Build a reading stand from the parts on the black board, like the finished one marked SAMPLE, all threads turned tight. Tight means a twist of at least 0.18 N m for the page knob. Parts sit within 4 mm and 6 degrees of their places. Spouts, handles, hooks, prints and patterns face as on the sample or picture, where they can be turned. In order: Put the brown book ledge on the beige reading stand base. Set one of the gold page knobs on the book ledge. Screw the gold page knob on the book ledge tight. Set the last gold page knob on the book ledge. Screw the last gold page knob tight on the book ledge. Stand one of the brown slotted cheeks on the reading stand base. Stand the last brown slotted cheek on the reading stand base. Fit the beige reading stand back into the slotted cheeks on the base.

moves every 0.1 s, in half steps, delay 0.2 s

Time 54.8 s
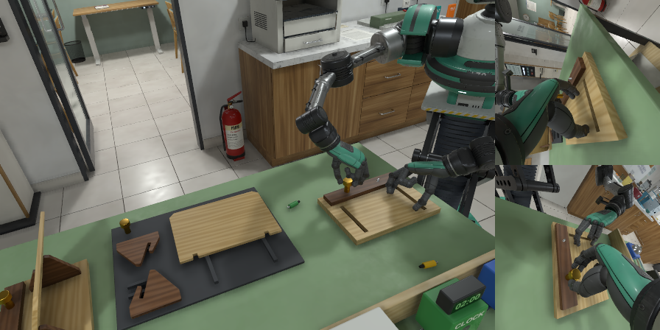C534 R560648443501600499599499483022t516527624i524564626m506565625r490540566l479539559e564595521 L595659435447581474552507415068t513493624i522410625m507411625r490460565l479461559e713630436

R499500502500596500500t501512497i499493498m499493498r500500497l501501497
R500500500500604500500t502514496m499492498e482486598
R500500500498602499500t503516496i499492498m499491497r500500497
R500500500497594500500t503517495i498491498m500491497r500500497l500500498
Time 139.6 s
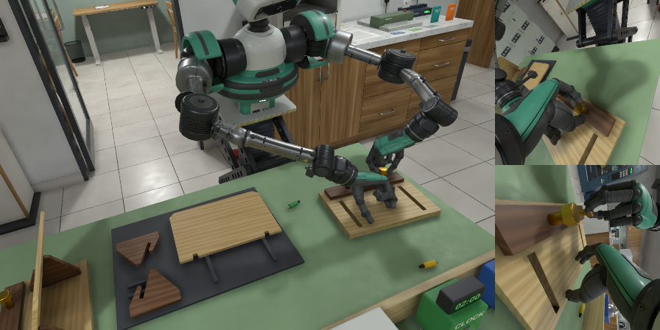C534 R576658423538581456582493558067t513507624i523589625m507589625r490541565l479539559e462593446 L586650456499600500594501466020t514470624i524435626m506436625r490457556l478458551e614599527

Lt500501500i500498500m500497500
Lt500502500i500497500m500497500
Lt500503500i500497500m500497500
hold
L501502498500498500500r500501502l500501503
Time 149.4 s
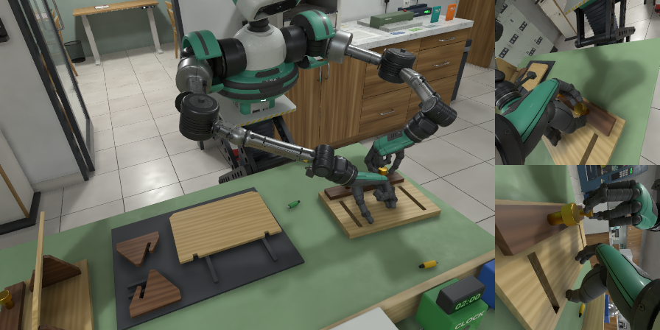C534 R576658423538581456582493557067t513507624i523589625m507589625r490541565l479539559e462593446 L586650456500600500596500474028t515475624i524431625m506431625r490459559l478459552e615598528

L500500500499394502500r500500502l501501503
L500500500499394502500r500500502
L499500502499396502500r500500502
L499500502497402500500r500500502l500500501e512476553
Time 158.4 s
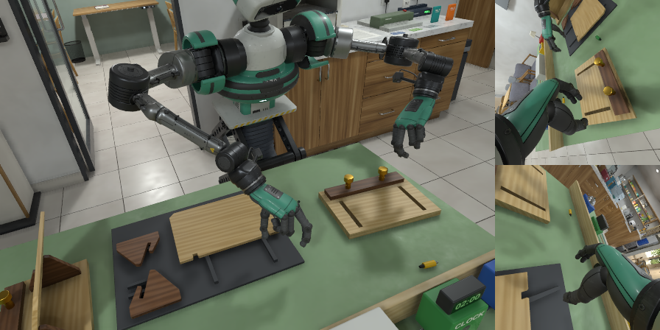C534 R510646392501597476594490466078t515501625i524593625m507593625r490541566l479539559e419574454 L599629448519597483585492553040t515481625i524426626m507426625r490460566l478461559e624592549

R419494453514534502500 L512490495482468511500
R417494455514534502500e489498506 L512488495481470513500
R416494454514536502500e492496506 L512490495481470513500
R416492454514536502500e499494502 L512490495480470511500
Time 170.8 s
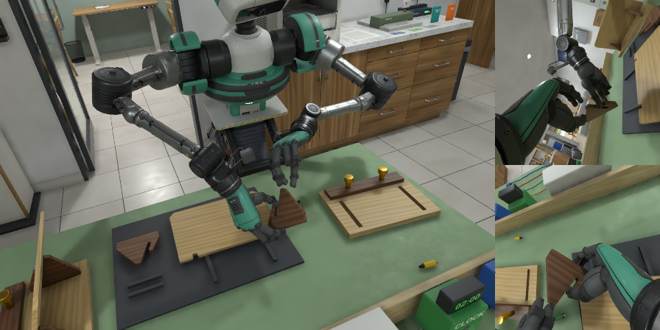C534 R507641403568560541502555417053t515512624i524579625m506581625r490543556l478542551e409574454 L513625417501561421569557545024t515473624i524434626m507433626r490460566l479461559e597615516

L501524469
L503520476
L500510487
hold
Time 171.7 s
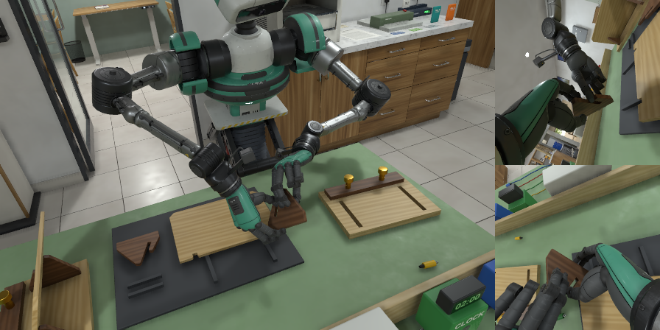C534 R507641403568560541502555417053t515512624i524579625m506581625r490543556l478542551e409574454 L513633406501561421568557545023t515472624i524434626m507434626r490460566l479461559e592618513

Lt500496500i500507500m500506500
Lt500496500i500507500m500506500
Lt500496500i500502499m500506499
Lt500498499i499504498m500502499
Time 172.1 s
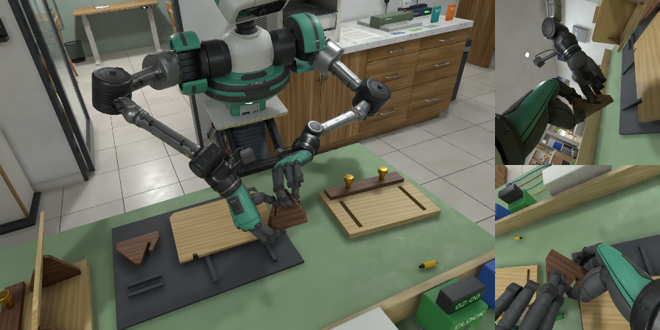C534 R507641403568560541502555417053t515512624i524579625m506581625r490543556l478542551e409574454 L513633406501561421568557545009t515466625i524443626m507442626r490460566l479461559e592618513

Lt500491497i498507497m499504498r500500499l500500499
Lt501484494i498510496m499507496r500500497l500500497
Lt502481493i498512496m499509495
Lr500500497
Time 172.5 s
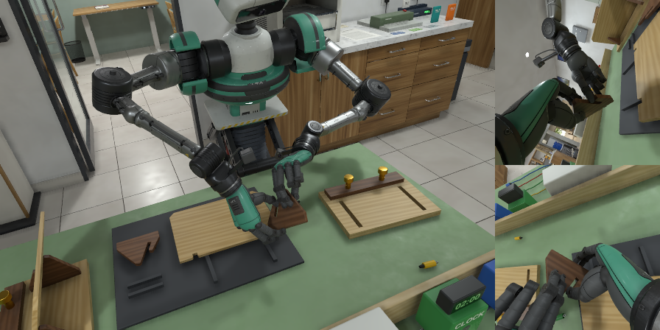C534 R507641403568560541502555417053t515512624i524579625m506581625r490543556l478542551e409574454 L513633406501561421568557545006t515465624i524444626m506444626r490460566l479461559e592618513

Lm499508496r500500497l501499498
L500500500l501499498
Lr500500497l501499498
Lr500500497l500500498
Rt501507500i499497500m500499500r500499502l500499501
Rt500497500i500506500m500506500r500498506l501499503 Lr500499497l500500498
Rt500490500i500512500m500511500l501498507
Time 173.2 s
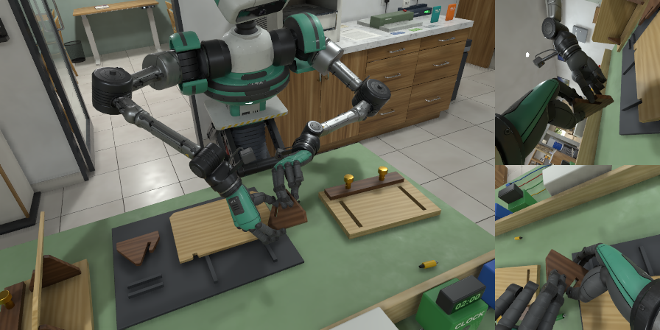C534 R507641403568560541502555417053t515512624i524579625m506581625r490543556l478542551e409574454 L513633406501561421568558545005t515465624i525445626m506445625r490460560l479460554e592618513

Rt500488500i500512500m500511500r500499508l501499505
Rt501489500 Lr499499499l500499499
Rt501495500m500502500r500499503l500500502
Rt500499500r500500502
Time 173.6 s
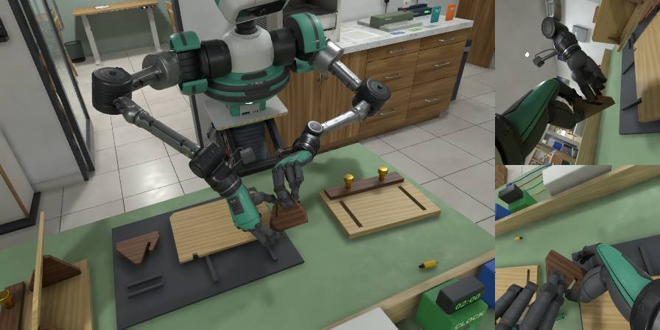C534 R507641403568560541502555417070t514505625i524590626m506590625r490541562l478540556e409574454 L513633406501561421568557545005t515465624i525445626m506445625r490459557l479460552e592618513

Rt500501500r500500501 Lr500499499l500499499
Rl500500501
Rt500501500
hold
R498498499
R490490494l501499501
R478480489
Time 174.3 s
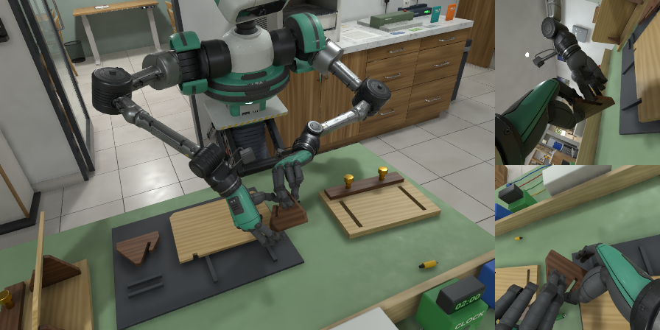C534 R507641403568560541502555417077t515501624i524593626m506593625r490540566l478540559e409574454 L513633406501561421568557545005t515465624i525445626m506445625r490458556l478458551e592618513

R468470482
R463466479
R469470481
R476478488
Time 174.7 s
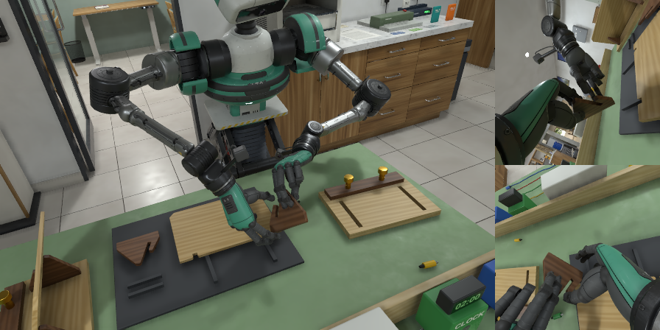C534 R503638400568560541502555417077t515501624i524593626m506592625r490540566l479539560e406574455 L513633406501561421568557545005t515465624i525445626m506445625r490458556l478458551e592618513

R488488492
hold
Li496512495r500499500
hold
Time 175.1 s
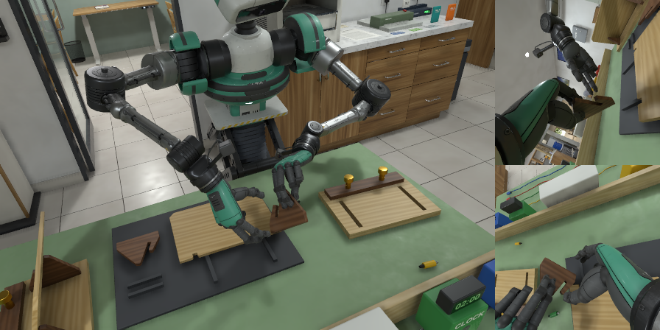C534 R498633397568560541502555416077t515501624i524593626m506592625r490540566l479539560e404574457 L513633406501561421568557545005t515465624i525445626m506445625r490458556l478458551e592618513

R499498502499500502500 L502498501502502501500
R496494502489498504500t500505500i500498500m500497500r500500499l500500499 L515498505510506498500
R495488503479494506500t500501500i500499500m500499500l500501500e491480508 L529500509521510494500
R493486505471490509500t500505500i500498500m500497500l500500499e488476511 L541500511528512492500
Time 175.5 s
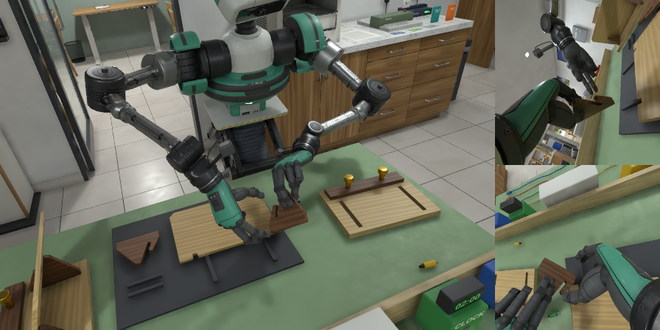C534 R498633397568560541502555416077t515501624i524593626m506592625r490540566l479539560e404574457 L513633406501561421568557545005t515465624i524445626m506445625r490457556l478458551e592618513

R490484505467488511500t500498500i500501500m500501500l500500501e484484513 L545500512532514491500
R490482505467488511500i500501500 L548498512535516490500
R490486505467488511500i500501500r500500501 L544500514533516492500
R492488503474490509500t500499500 L535498509526512494500
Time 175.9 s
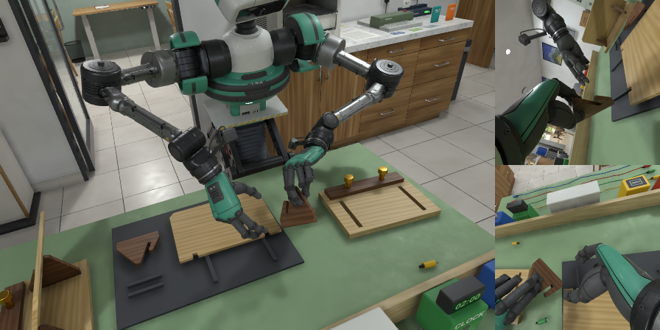C534 R496631397563570534504541409072t515504625i524591626m506590625r490540566l479539559e401570459 L519634408498572431574547548005t515465624i523445626m506445625r490457556l478458551e600599511

R495490503482494506500 L527500505520506496500
R496494502486496504500 L523498504515504495500e479426490
R496494502486496504500 L520498504514504496500e488464495
R497494503486496504500 L517500504514504496500e499490502
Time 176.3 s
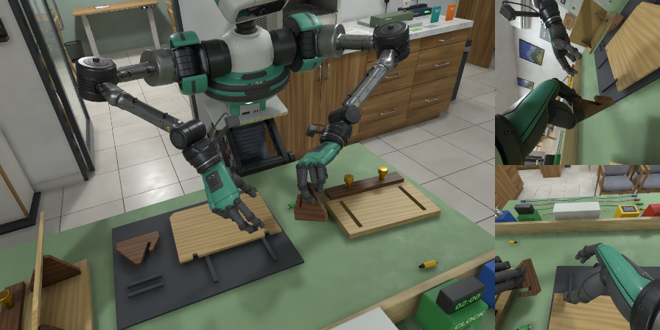C534 R494629398555581522510520402075t515502625i524592626m506592625r490540566l478539560e398569462 L528635411497586449582531548005t515465624i523445626m506445625r490457556l478458551e600571508

R496490505482494506500 L522502508520508496500e512524508
R493488505474490509500 L535504512528512492500
R490486505467488511500 L545506515535516490500
R490486505464488511500 L546504514535516490500
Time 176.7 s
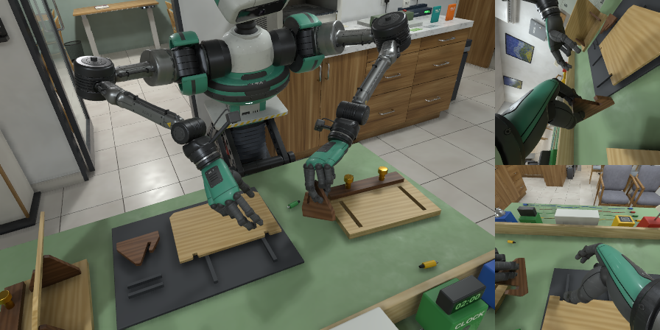C534 R493628398552584515512511401075t515502625i524592626m506592625r490540566l478539560e396568463 L532636412499590456584525548005t515465624i523445626m506445625r490457556l478458551e599569508

R489486506465488510500 L545504512535516490500
R489486506467488511500 L545506512535516490500
R489486506465488512500 L545508512535516490500
R490488505464488511500 L545508512535514490500
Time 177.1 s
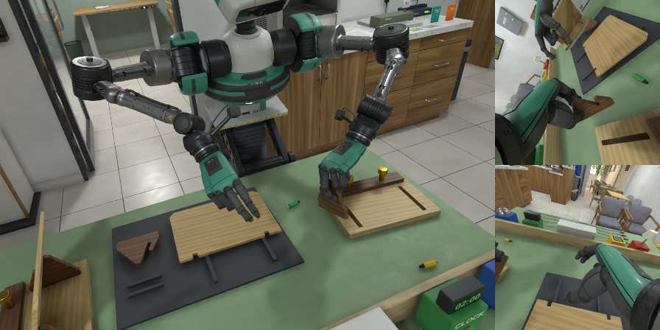C534 R491625398545589498520488403075t515502625i524592626m506592625r490540566l478539560e391570466 L542637415502598479590508543005t515465624i523445626m506445625r490457556l478458551e599575507

R489488506465488510500 L541516511532512491500
R488488505467488511500 L529528509524510494500e468508473
R488488505465488512500 L517534504514506496500
R489488506464486511500 L509534502505502497500
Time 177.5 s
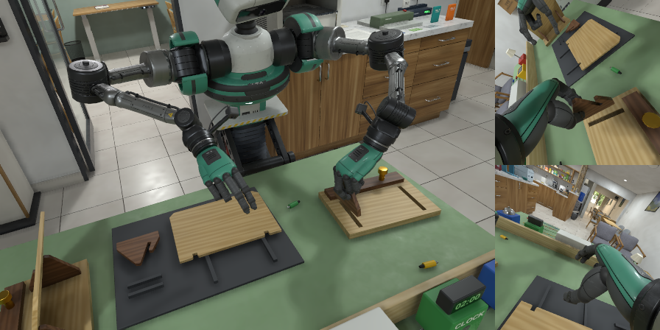C534 R488622399538589476532463413075t515502625i524592626m506592625r490540566l478539560e387573470 L552640419508600505595491531005t515465624i523445626m506445625r490457556l478458551e593577500

R489488506465486510500 L502526501
R489490506465488510500
R489488506464488511500 L500500500
R489488504464488511500
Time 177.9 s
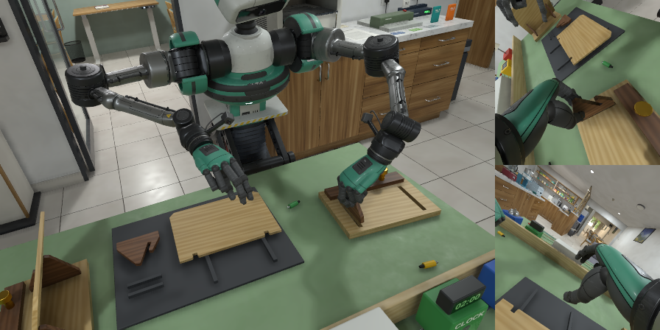C534 R486619399534584457543446428075t515502625i524592626m506592625r490540566l478539560e383577474 L555647420510599512595487527005t515465624i523445626m506445625r490457556l478458551e590580498

R489490504465488512500
R488492505467488511500
R489490504468488509500
R490492505472490508500
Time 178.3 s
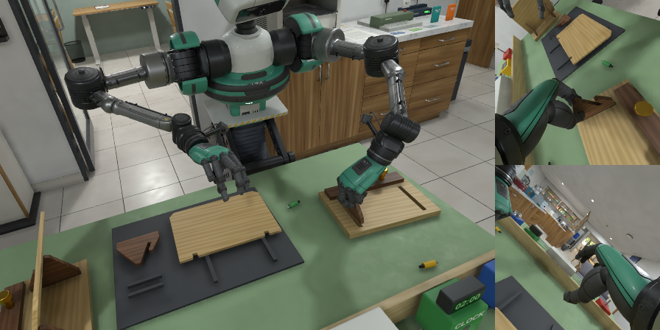C534 R484617399532574441552435446075t515502625i524592626m506592625r490540566l478539560e380580478 L555647420510599511595487527005t515465624i523445626m506445625r490457556l478458551e590580498

R495496503482494506500
hold
R500498500
hold
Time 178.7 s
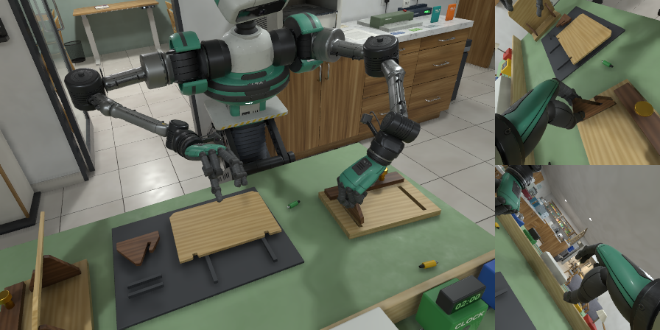C534 R481615400532562428561429465075t515502625i524592626m506592625r490540566l478539560e378582482 L555647420510599511595487527005t515465624i523445626m506445625r490457556l478458551e590580498

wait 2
L499506502503502500500
L499512502506504500500
L499514502
L499510502
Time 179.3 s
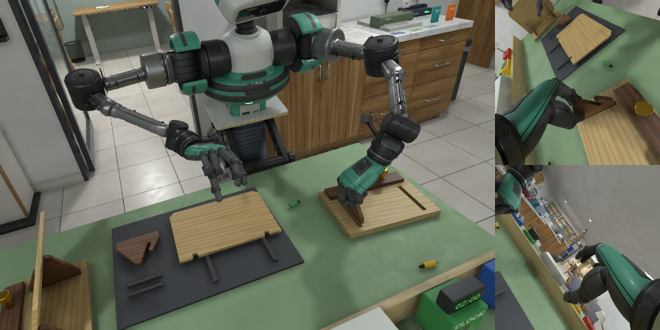C534 R481615400532562428561428466075t515502625i524592626m506592625r490540566l478539560e378582482 L555647420510599512595487527005t515465624i523445626m506445625r490457556l478458551e589580497

L497504500
L497500500
L499500502499500502500
L503502503498500506500
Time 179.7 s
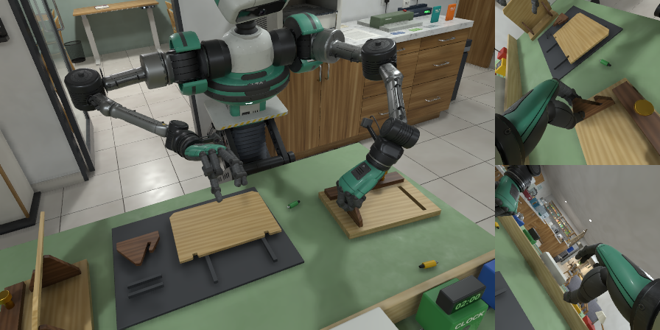C534 R481615399532562428561428466075t515502625i524592626m506592625r490540566l478539560e378582482 L554650420511599513596486525005t515465624i523445626m506445625r490457556l478458551e588582496

L510502504495500515500
L515504505494500522500
L513504503
hold
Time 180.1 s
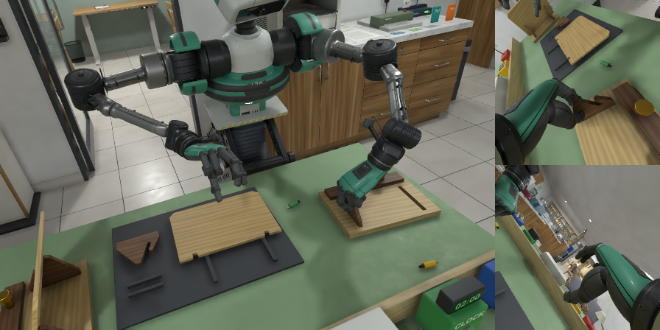C534 R481615399532562428561428466075t515502625i524592626m506592625r490540566l478539560e378582482 L555650420506599512596492526005t515465624i523445626m506445625r490457556l478458551e590583498

hold
L500504500500500500500
Lt502477491i497513495m500509496
L503506503499500504500t504466483i496519491m499515492l500501501
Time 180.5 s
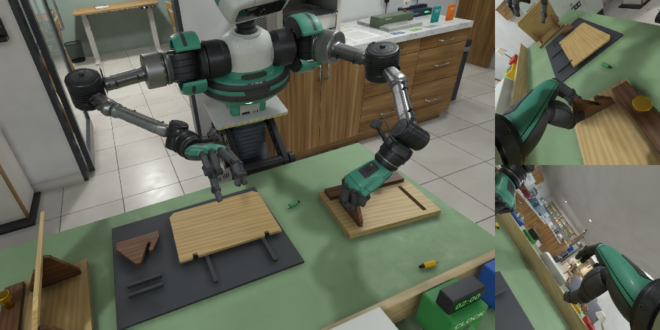C534 R481615400532562428561428466075t515502625i524592626m506592625r490540566l478539560e378582482 L556650420499599510597498526005t515465624i523445626m506445625r490457556l478458551e591585499

L507508504498500509500t505462480i496521490m499517491
L507512504t506462479i496522489m500518490
L506514502499500504500m502519489l501500500
L503518503t506463480m500518490
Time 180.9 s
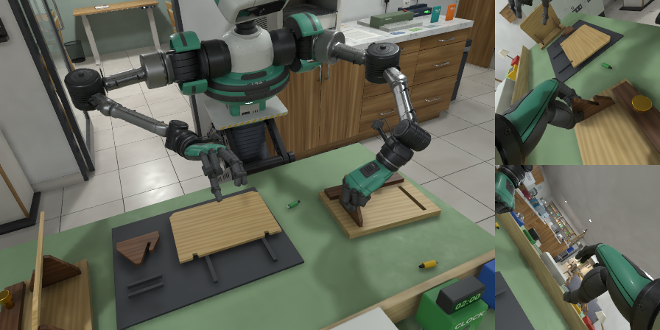C534 R481614400532562428561428466075t515502625i524592626m506592625r490540566l478539560e378582482 L556650421496600509597502526004t514464624i523445626m503445625r490457556l478459551e592586500

L502520504500500500500
L500522506
L500524506m497517491
L500528506
